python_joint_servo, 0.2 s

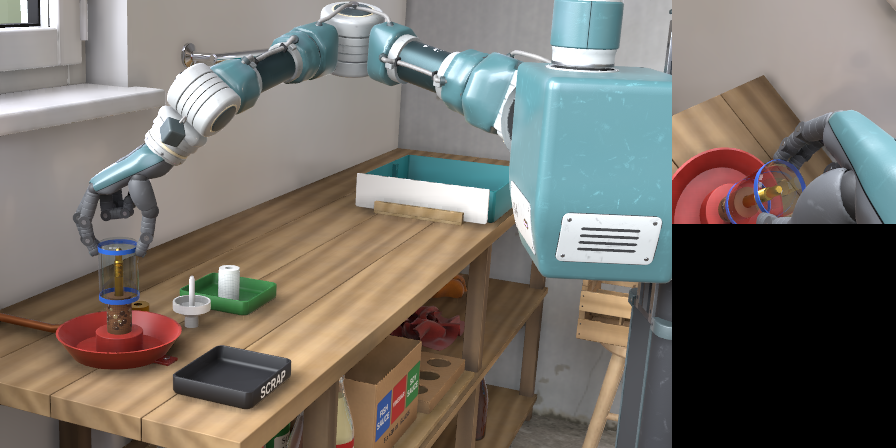R joints 107 43 -112 105 62 -62 73, 603 -121 149, 1 -1 -100, 100 -2 2, 43, tips 16 19 124, 23 77 125, 6 78 125, -10 40 64, -21 39 57. Torso joints 623. Base. Camera 306 1106 502, 1 -97 -25, -100 -2 4
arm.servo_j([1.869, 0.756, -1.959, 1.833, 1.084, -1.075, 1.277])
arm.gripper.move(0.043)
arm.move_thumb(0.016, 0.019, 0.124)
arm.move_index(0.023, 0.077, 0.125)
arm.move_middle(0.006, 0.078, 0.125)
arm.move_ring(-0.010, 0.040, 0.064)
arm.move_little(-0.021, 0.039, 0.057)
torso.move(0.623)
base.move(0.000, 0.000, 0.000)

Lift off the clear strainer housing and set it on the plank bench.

arm.servo_j([1.946, 0.763, -1.915, 1.823, 1.195, -1.127, 1.193])
arm.gripper.move(0.028)
arm.move_thumb(0.017, 0.043, 0.118)
arm.move_index(0.023, 0.063, 0.123)
arm.move_middle(0.005, 0.064, 0.121)
arm.move_ring(-0.010, 0.040, 0.061)
arm.move_little(-0.020, 0.040, 0.055)
